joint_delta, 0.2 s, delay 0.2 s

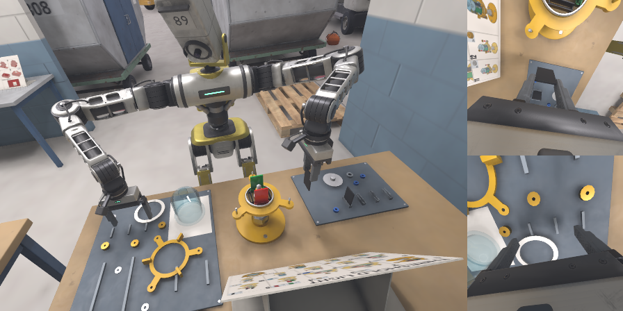R joints 107 75 -124 112 -95 67 -143, 395 -358 51, 9 1 -100, 0 -100 -1, 110. L joints 115 46 -112 96 -74 85 -45, 466 235 191, 0 0 -100, -100 1 0, 39. Torso joints 368. Base. Camera 928 -24 676, -78 6 -63, 16 98 -10

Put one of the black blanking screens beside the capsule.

R499500500500500499500500 L506361528464549494597461 B500500500
